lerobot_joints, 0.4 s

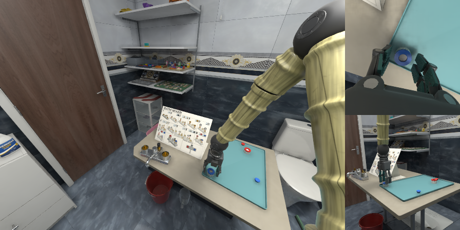R joints 138 13 5 126 -51 -17 66, 581 -242 48, 1 0 -100, -37 -93 0, 60. Torso joints 631. Base. Camera 141 0 703, 86 0 -51, 0 -100 0
{"j1.pos": 137.8, "j2.pos": 13.4, "j3.pos": 5.4, "j4.pos": 126.3, "j5.pos": -50.9, "j6.pos": -17.4, "j7.pos": 66.0, "grip.pos": 54, "t1.pos": 630.8, "forward.pos": 0.0, "left.pos": 0.0, "turn_left.pos": 0.0}

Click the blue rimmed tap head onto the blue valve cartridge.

{"j1.pos": 136.3, "j2.pos": 12.2, "j3.pos": 4.7, "j4.pos": 126.0, "j5.pos": -51.2, "j6.pos": -15.3, "j7.pos": 66.5, "grip.pos": 54, "t1.pos": 630.9, "forward.pos": 0.0, "left.pos": 0.0, "turn_left.pos": 0.0}
